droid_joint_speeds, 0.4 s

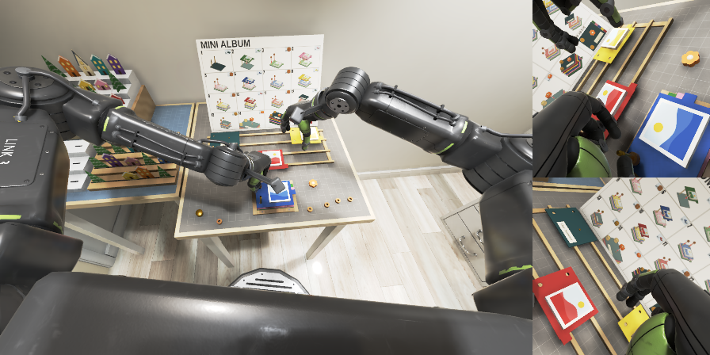R joints 76 33 -76 102 62 -67 32, 518 -43 129, -1 0 -100, 79 61 -1, 74, tips 15 2 125, 24 91 126, 6 92 125, -10 40 66, -21 39 59. L joints 94 33 -116 128 37 -65 92, 400 50 54, 0 0 -100, -93 36 0, 11, tips 18 -28 106, 18 -65 107, 7 -44 67, -10 -41 59, -22 -41 52. Torso joints 390. Base. Head 5 57. Camera 93 6 546, 55 5 -84, 9 -100 0

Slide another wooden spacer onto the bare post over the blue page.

[-0.01, 0.00, -0.01, 0.00, -0.01, 0.01, 0.00, 0.22, 0.000, 0.000, 0.000, 0.000, 0.000, 0.000, 0.000, 0.000, 0.000, 0.000, 0.000, 0.000, 0.000, 0.000, 0.000, -0.15, -0.72, 0.18, -0.36, 0.14, -0.48, 0.51, 0.88, 0.000, 0.000, 0.000, 0.000, 0.000, 0.000, -0.001, 0.000, 0.008, 0.000, 0.003, 0.012, 0.002, 0.005, 0.008, 0.007, 0.000, 0.000, 0.000, 0.00, 0.00]
